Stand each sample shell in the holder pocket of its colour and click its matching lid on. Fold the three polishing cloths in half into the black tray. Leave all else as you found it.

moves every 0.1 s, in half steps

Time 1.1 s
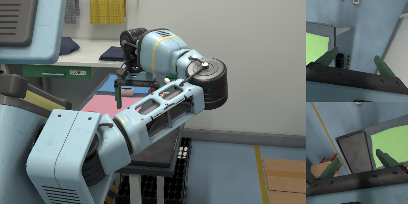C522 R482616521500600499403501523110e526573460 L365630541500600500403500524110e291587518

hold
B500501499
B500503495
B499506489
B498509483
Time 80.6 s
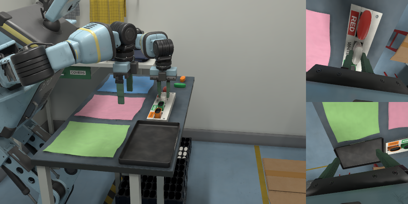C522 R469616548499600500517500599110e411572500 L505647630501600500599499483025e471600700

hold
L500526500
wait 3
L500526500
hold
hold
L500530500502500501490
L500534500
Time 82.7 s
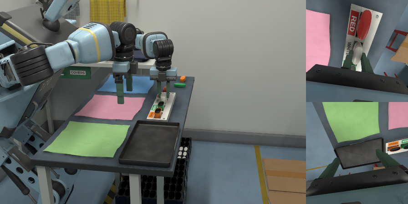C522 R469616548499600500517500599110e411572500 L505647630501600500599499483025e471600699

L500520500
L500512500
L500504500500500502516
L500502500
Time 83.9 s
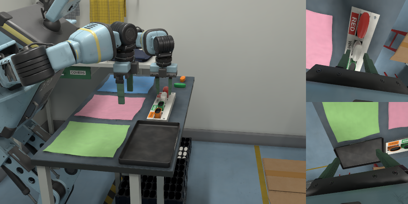C522 R470616548499600500517500599110e411572500 L505643630500600500599500483041e471599699

L500498500
hold
hold
L500508500
L500516500
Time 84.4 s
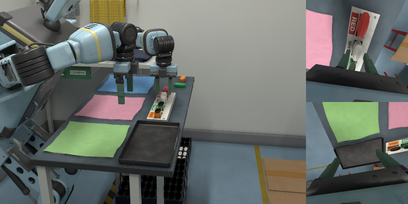C522 R470616548499600500517500599110e411572500 L505644630500600501599500483041e471599699

L500522500
L500520500
L500512500
hold
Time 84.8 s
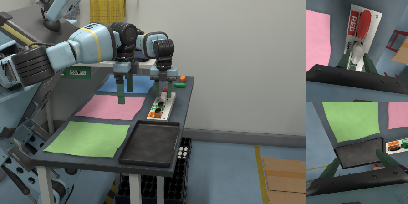C522 R470616548499600500517500599110e411572500 L505647630500600501599500483041e471601699

hold
L500500500500500500496
hold
L500500500500500500496
hold
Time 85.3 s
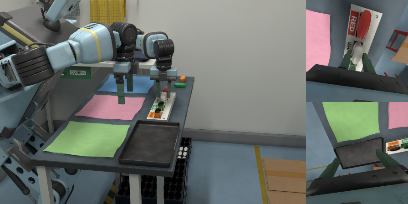C522 R470616548499600500517500599110e411572500 L505647630500600501599500483033e471601699

L500500500500500500496
hold
L500500500500500500496
hold
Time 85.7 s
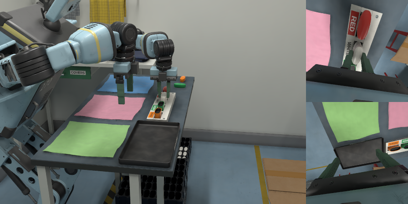C522 R470616548499600500517500599110e411572500 L505647630500600501599500483026e471601699

L500500500500500500496
hold
L500500500500502500496
L500500500500502500505
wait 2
L500496500
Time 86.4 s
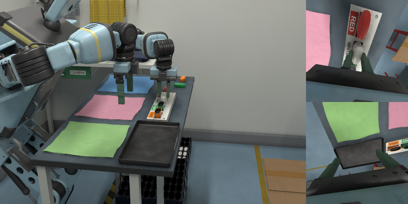C522 R470616548499600500517500599110e411572500 L505647630500600501598500482025e471601699

L500494500
L500494500
hold
hold
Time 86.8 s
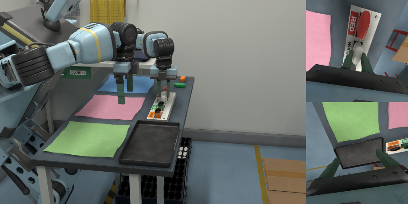C522 R470616548499600500517500599110e411572500 L505646630500600501598500482025e471600699

hold
L500504500
L500506500500498500521
L500506500
hold
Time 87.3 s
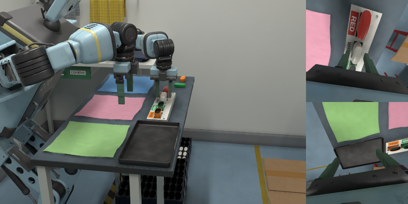C522 R470616548499600500517500599110e411572500 L505647630500600501599500483046e471601699

hold
hold
hold
L500484500
L500470502
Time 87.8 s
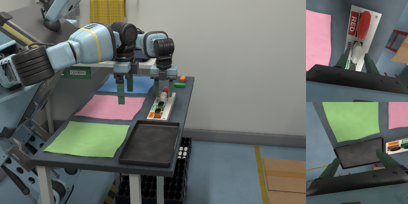C522 R470616548499600500517500599110e411572500 L505645630500600501599500483046e471600699

L505468511500492500500
L508476525500484500500
L514488538500474500500e496488532
L515500544500468500500
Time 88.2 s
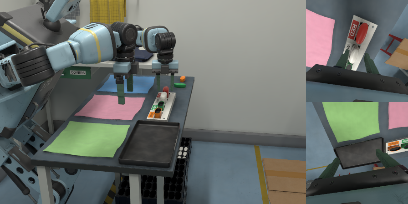C522 R470616548499600500517500599110e411572500 L507641634500600500600500494046e471597702

L518506547500466500500
L518506547500466500500
L518506549500466500500
L516506549500466500500
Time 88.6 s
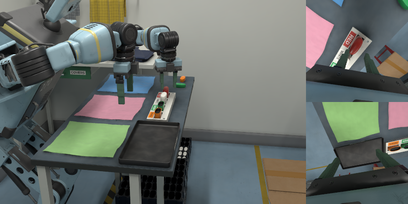C522 R470616548499600500517500599110e411572500 L511642646500600500597500522046e469598710

L516508549500464500500
L516508548500464500500
L518506547500466500500
L518506549500466500500
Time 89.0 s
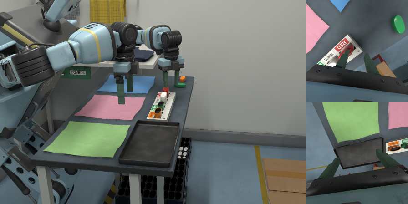C522 R470616548499600500517500599110e411572500 L515644656500600500588500547046e467600716

L518506549500466500500e489496530
L516508549502466500500
L517514551502466500500
L518510549500464500500
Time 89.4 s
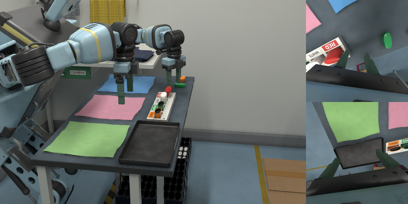C522 R470616548499600500517500599110e411572500 L518645667500600500573500568046e465600722

L518504549500464500500
L518504547500466500500
L518506547500466500500
L518508547500466500500
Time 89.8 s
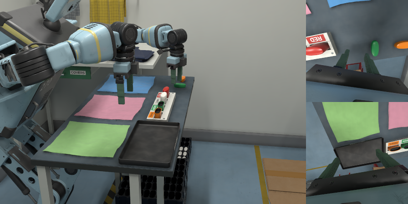C522 R470616548499600500517500599110e411572500 L522646677500600500553501585046e463600726

L518508549502466500500
L518506547502466500500
L515504544500468498500
L514504540500472498500e492494516
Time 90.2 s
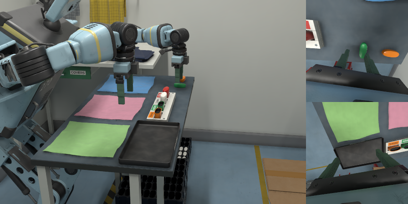C522 R470616548499600500517500599110e411572500 L525648686500600500533500594046e461601730

L512504532500478500500
L510502522500484500500
L503502512500492500500
hold
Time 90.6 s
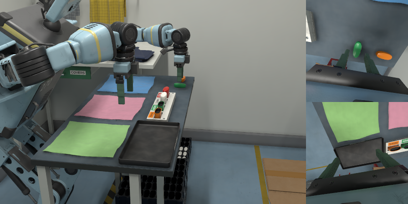C522 R470616548499600500517500599110e411572500 L527648691500600500522500598046e461600731

hold
hold
L500508498
L500518498
L500530500
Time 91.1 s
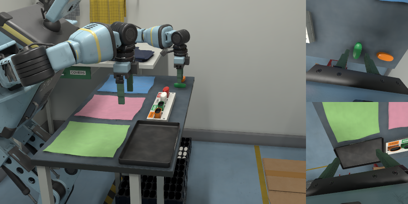C522 R470616548499600500517500599110e411572500 L527651691500600500522500598046e461601731

L500534500
L500532500
L500522500
L498512500
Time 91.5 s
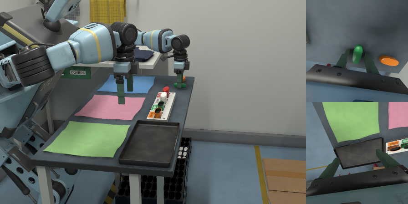C522 R470616548499600500517500599110e411572500 L527657691500600500522500598046e460604731

hold
L500500500
L502498500500500500495
hold
L500500500500500500495
